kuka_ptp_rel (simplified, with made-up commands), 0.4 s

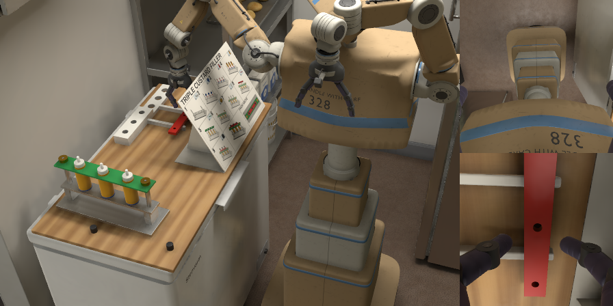R joints 41 138 -107 112 -29 17 -22, -61 -623 90, 0 0 -100, 2 100 0, 44, tips 0 -31 146, 0 30 146. L joints 167 -14 -126 77 -28 83 -63, 284 -10 434, 0 0 -100, 0 -100 0, 126, tips 0 75 146, 0 -74 147. Torso joints 542. Base. Camera 1638 288 1390, -72 -31 -63, -36 93 -5

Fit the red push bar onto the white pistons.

R: PTP_REL {A1 1.42, A2 -1.72, A3 -2.08, A4 -0.68, A5 0.84, A6 -1.51, A7 -0.13}
R: GRIP(44.2)
